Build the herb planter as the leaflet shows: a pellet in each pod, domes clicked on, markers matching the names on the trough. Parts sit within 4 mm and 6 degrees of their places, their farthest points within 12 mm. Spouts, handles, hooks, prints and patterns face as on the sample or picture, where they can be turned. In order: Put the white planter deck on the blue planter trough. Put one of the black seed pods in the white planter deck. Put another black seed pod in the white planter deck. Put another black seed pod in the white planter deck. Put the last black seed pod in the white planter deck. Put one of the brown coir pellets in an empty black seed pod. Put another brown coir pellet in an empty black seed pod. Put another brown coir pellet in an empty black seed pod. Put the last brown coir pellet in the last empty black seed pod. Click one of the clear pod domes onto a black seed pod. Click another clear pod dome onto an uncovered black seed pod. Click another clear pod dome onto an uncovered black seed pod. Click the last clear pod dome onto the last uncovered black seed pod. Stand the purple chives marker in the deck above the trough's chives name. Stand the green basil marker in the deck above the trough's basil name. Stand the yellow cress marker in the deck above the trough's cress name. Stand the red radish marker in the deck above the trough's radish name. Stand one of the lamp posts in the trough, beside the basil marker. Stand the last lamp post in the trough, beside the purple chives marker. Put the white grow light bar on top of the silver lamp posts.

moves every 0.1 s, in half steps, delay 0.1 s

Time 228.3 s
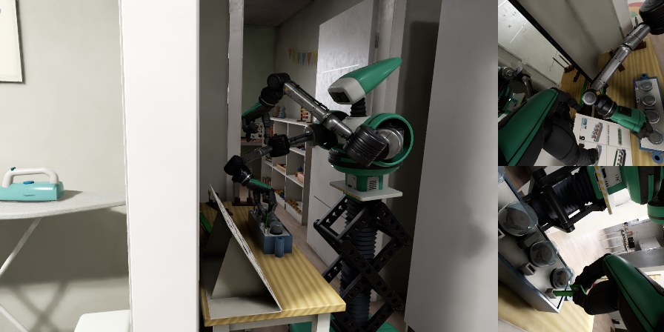C510 R518600563516588455597494522000t514540624i523554625m506553626r490542556l478542551e534546642 L507531552501600500569499428048t515496624i515410625m506456574r490459566l478460560e585527501

R500490502498500500500
R492490509495496495500
R485492515492494490500
R489496512493496492500
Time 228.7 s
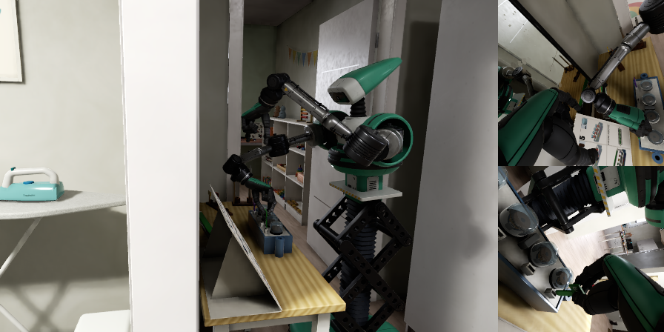C510 R517598565520586453597491524000t515539624i523555626m505553625r490543556l478542551e534546642 L507531551501600500569499428048t515496624i515410625m506456574r490459566l478460560e585527501

hold
R500500502i499494498m500494497
hold
hold
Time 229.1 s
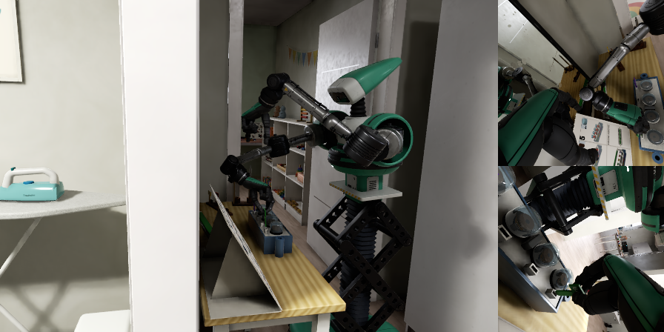C510 R516598565521585452596490525000t515539624i523555626m506553625r490543556l478542551e534546642 L507531551501600500569499428048t515496624i515410625m506456574r490459566l478460560e585527501

hold
R500496498506492509500
R503494495512484519500
R503494495509488516500
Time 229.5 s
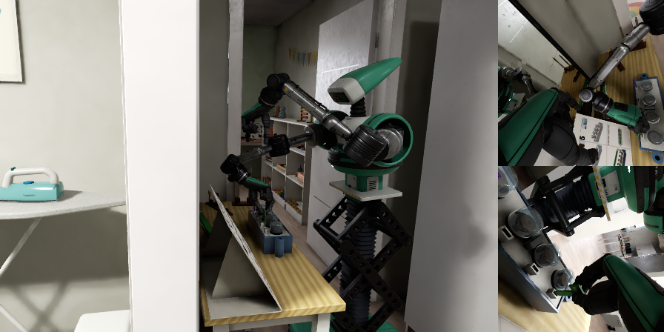C510 R517598565517589458595497531000t515539624i524555626m506553625r490543556l478542551e534544639 L507531552501600500569499428048t515496624i515410625m506456574r490459566l478460560e585527501

hold
R500500502502500500500
hold
Rt501512496
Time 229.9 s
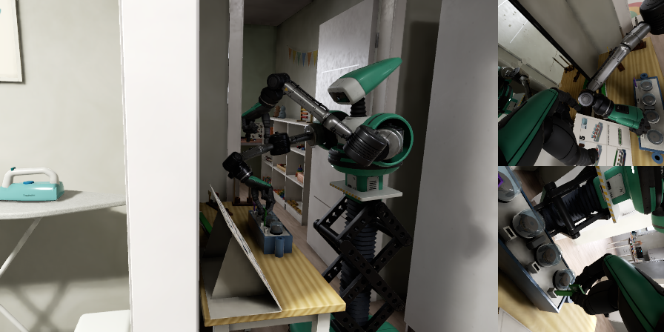C510 R517598565516590459595497531000t515539624i524555626m506553625r490543556l478542551e534543638 L507531552501600500569499428048t515496624i515410625m506456574r490459566l478460560e585527501

hold
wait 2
R503500496500500502500
R507504495500502502500
R508506493
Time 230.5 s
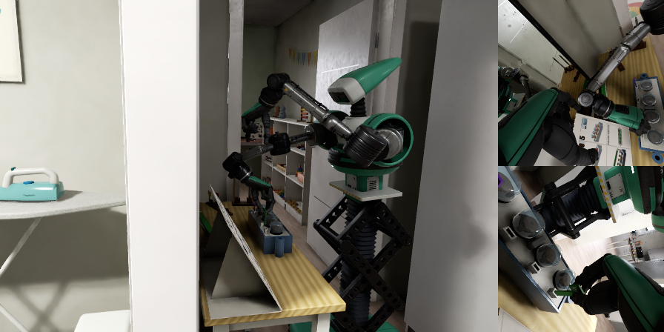C510 R517598564515590459595498531000t515539624i523555626m506553625r490543556l478542551e534543639 L507531551501600500569499428048t515496624i515410625m506456574r490459566l478460560e585527501

R507508495
R508510493
R507512495
hold
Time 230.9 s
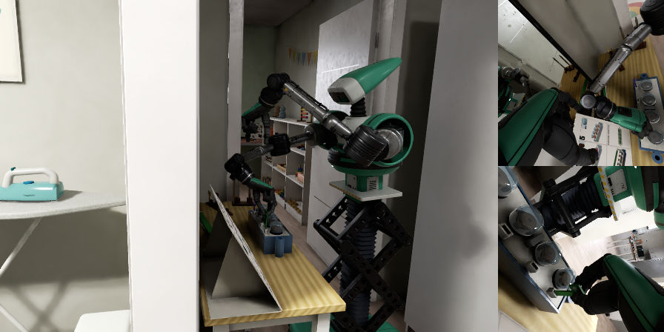C510 R518600563515590459595498530000t515539624i523555626m506553625r490543556l478542551e535545638 L507531551501600500569499428048t515496624i515410625m506456574r490459566l478460560e585527501

R502502498
hold
hold
R500508500502500502500
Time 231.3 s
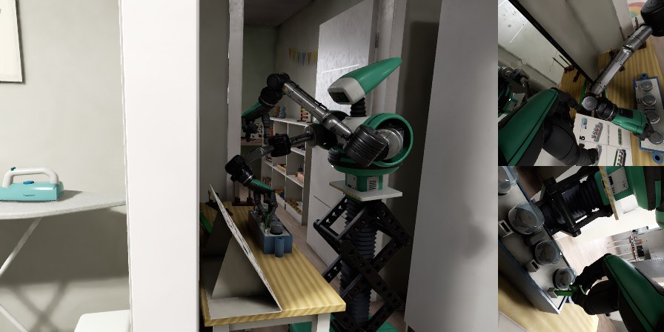C510 R519601563515590459595498530000t515539624i523555626m506553625r490543556l478542551e535545638 L507531551501600500569499428048t515496624i515410625m506456574r490459566l478460560e585527501

R498516502502502502500
R498520502
R498516502
hold
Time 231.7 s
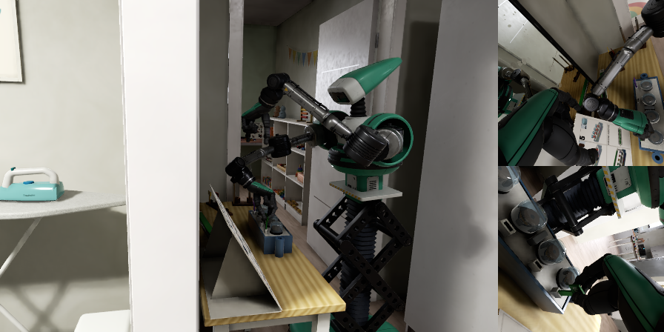C510 R518604563514590459596499529000t515539624i523555626m506553625r490543556l478542551e536546637 L507531551501600500569499428048t515496624i515410625m506456574r490459566l478460560e585527501

hold
hold
R500500500t500506498i499497499m500497499
R500498500t501500500i500499500m500499500
R500496500t500499500i500501500m500501500
